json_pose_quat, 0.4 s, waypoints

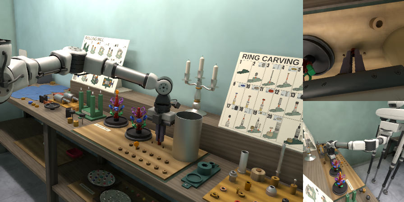R 787 -198 37, 0 0 -100, 1 -100 0, 8. Camera -34 -705 461, 80 54 -27, 58 -81 7
{"arm": {"position": [0.787, -0.198, 0.037], "rotation": [0.002, -1.000, -0.003, -0.002], "gripper": 0.008}}

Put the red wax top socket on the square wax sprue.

{"arm": {"position": [0.786, -0.197, 0.054], "rotation": [-0.002, -1.000, -0.003, 0.003], "gripper": 0.006}}
